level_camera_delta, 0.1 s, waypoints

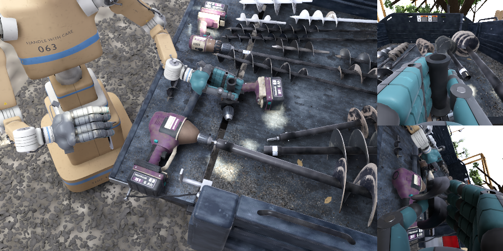R -277 1283 760, 90 21 37, 33 -91 -27, 38, tips 0 -38 180, 43 26 183, 14 26 183, -14 26 183, -43 26 183. L 215 1416 1011, 93 7 -35, -35 -1 -94, 21, tips 0 24 194, 43 -23 197, 14 -23 197, -14 -23 197, -43 -23 197. Camera 1581, 2 86 51, 100 -2 0

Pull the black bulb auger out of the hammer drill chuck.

R500500520483492498485t500519495i500491497m500492498r500492497l500492498 L500500500504500495486t501408443i500558477m499558476r501557477l501557477
